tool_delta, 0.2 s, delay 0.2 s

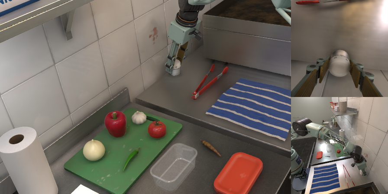R 41 756 1403, -26 94 23, -64 1 -77, 60. Camera 801, -7 55 83, 99 12 0

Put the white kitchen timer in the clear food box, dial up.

R498501491500500500494
